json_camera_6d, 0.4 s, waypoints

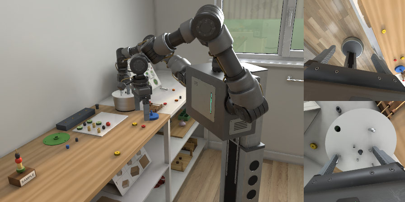R -199 -75 2014, 4 94 34, 55 26 -79, 106. L -42 48 1156, 4 94 34, -35 -31 88, 110. Base. Camera 743, -4 -94 -34
{"right": {"position": [-0.199, -0.075, 2.014], "rotation": [0.833, -0.223, 0.505, 0.551, 0.263, -0.792], "gripper": 0.106}, "left": {"position": [-0.042, 0.048, 1.156], "rotation": [-0.936, 0.158, -0.314, -0.349, -0.309, 0.885], "gripper": 0.110}, "base": [0.000, 0.000, 0.000]}

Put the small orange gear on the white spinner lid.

{"right": {"position": [-0.200, -0.093, 2.007], "rotation": [0.834, -0.223, 0.505, 0.551, 0.263, -0.792], "gripper": 0.106}, "left": {"position": [-0.042, 0.048, 1.156], "rotation": [-0.936, 0.158, -0.314, -0.349, -0.310, 0.885], "gripper": 0.110}, "base": [0.000, 0.000, 0.000]}
